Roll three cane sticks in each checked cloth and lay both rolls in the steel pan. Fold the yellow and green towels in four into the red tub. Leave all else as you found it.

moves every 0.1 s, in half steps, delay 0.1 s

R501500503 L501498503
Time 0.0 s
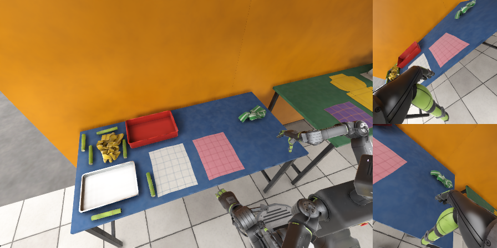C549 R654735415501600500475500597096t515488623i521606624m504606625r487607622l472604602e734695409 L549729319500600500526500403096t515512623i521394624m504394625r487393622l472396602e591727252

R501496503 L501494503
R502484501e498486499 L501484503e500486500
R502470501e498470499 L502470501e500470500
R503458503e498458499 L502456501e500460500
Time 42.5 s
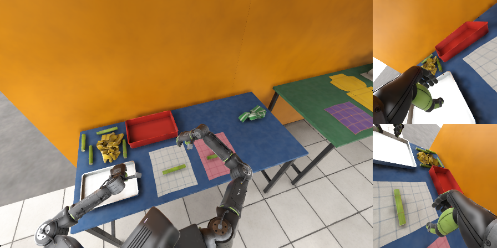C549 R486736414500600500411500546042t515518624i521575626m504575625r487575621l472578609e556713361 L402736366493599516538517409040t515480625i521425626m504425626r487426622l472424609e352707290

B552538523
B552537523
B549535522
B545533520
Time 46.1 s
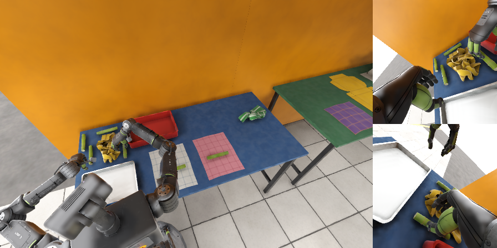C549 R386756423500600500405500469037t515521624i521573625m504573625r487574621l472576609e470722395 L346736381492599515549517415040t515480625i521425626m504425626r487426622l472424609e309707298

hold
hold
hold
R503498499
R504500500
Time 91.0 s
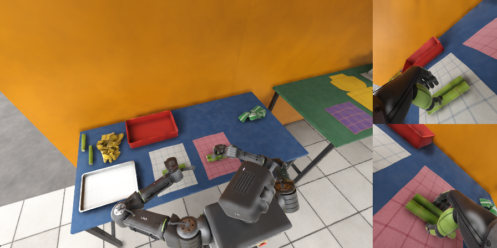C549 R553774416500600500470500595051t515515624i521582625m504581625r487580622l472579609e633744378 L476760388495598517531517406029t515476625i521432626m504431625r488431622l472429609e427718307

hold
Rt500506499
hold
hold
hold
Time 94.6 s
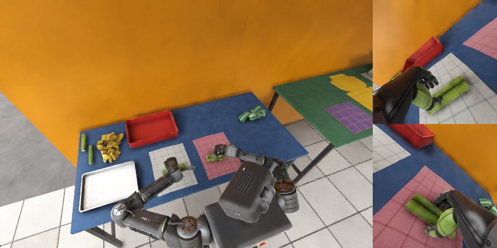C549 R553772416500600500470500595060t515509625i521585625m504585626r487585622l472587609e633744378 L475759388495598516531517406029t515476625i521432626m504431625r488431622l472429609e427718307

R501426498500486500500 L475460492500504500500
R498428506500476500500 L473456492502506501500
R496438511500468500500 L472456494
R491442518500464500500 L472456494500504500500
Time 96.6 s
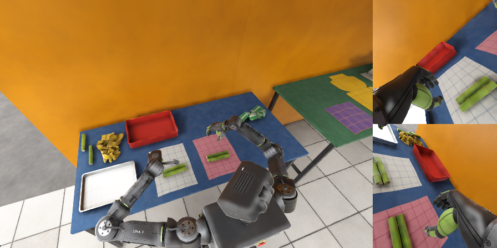C549 R540737431499600501419499559060t515509625i521585625m504585626r487585622l472587609e620724392 L453734383495599516524517404029t515476625i521432626m504431625r488431622l472429609e417705290

B515534515
B518540518
B521546521
B523552524
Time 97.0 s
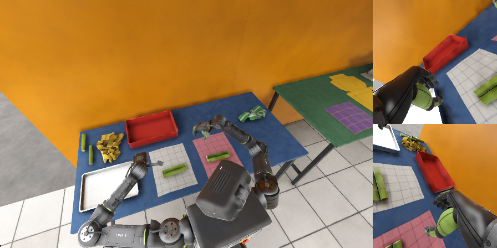C549 R513737431500600501416499554060t515509625i521585625m504585626r487585622l472587609e596724397 L429734379495599516529517406029t515476625i521432626m504431625r488431622l472429609e399705284

B524556526
B526559527
L500498496 B527562528
B528564529
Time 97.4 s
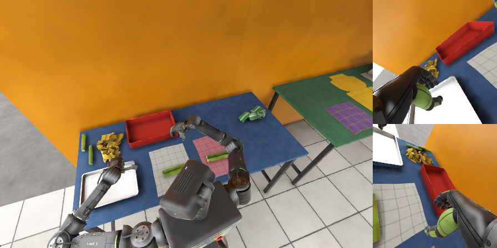C549 R479737430500600501412499548060t515509625i521585625m504585626r487585622l472587609e569724401 L399734372494599516536517408029t515476625i521432626m504431625r488431622l472429609e379705277

B528564530
B528563530
B527562529
B526561527
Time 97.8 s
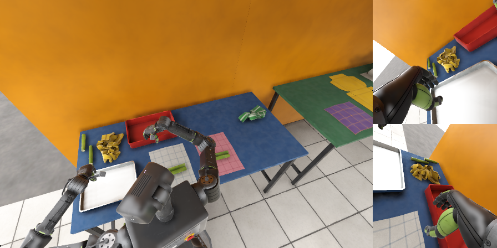C549 R436737425500600501408500540060t515509625i521585625m504585626r487585622l472587609e529724405 L361734360493599515544517412029t515476625i521432626m504431625r488431622l472429609e351705263

B525557526
B524553524
B522548522
B519543519
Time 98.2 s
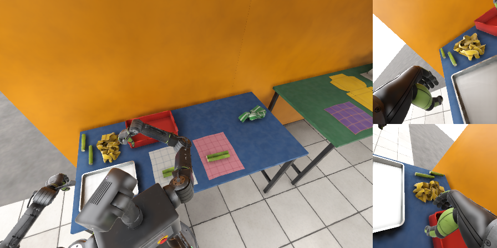C549 R399737418500600501406500533060t515509625i521585625m504585626r487585622l472587609e493724405 L330734347492599514551517415029t515476625i521432626m504431625r488431622l472429609e326705249

B516536517
B513529514
B510521510
B506514506
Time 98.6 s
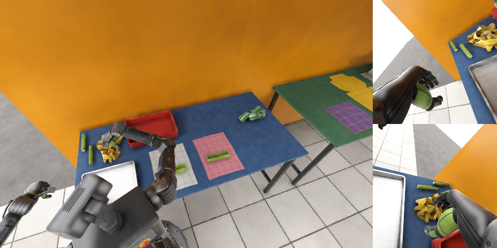C549 R376737411500600501404500528060t515509625i521585625m504585626r487585622l472587609e466724403 L310735337491599514555517418029t515476625i521432626m504431625r488431622l472429609e309705238

B503506503
hold
hold
hold
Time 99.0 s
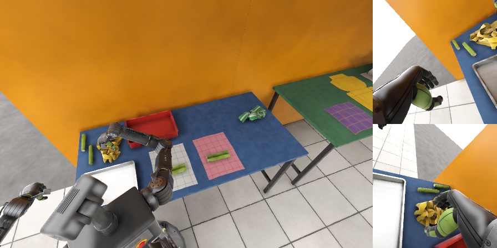C549 R374737411500600501404499527060t515509625i521585625m504585626r487585622l472587609e464724402 L309734337490599514555517418029t515476625i521432626m504431625r488431622l472429609e308705237

hold
hold
Rt500498500i500502500
R504498500t500493500i501508501m501505500r500491499l501495501 L504496500
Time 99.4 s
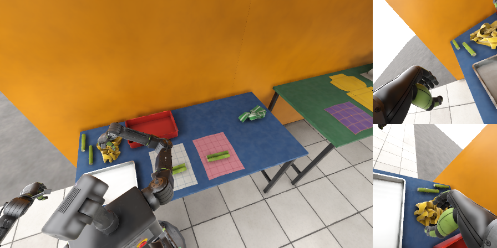C549 R374737411500600501404500527060t515509625i521585625m504585626r487585622l472587609e464724402 L308734336491599514555517418029t515476625i521432626m504431625r488431622l472429609e308705237

Rt500485500i502514501m501513501r501467483l503475497
Rt500482499i502514500m502518500r502456459l507454479
Rt500485498i502512498m502517499r503467450l506458458
Ri501507498r502486464l503477455
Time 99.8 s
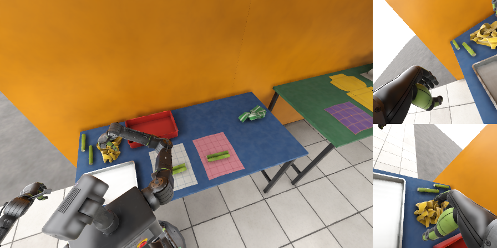C549 R374737411500600501404499527096t515491624i523601626m506602626r489542585l478543590e464724402 L309734336491599514555517418029t515476625i521432626m504431625r488431622l472429609e308705237

Rr501498485l501495473
Rm500501500l500501488
R500498500t500506501i500497501m500496500r500501496l500501496
R488498498502496501500t500516501i500488501m500487500l500501497
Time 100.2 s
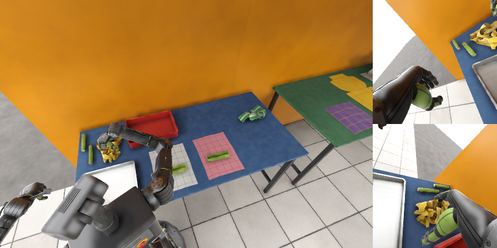C549 R374737411500600501404499527096t515489623i524605625m506606625r490540569l479538561e464724402 L309734336491599514555517418029t515476625i521432626m504431625r488431622l472429609e308705237

R469498497504490500500t500516501
R445500493506482500500t500513500i500489499m500488500r500500499
R426502493508476501500t500513500i500491499m500488500
R417504493511472500500t500514500i500489500m500488500
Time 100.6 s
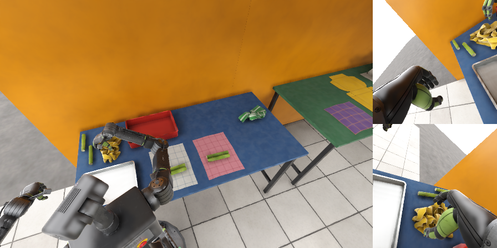C549 R362737410499600505401499515068t515507624i524590625m506590625r490540566l479539560e453723401 L309734336491599514555517418029t515476625i521432626m504431625r488431622l472429609e308705237

R418506496513472501500t500508500i500487500m500488500
R421508499514470501500t500505500i500489500m500490500
R428510504514470503500t500502500i500495500m500495500
R433518506514470501500t500502500i500497500m500496500
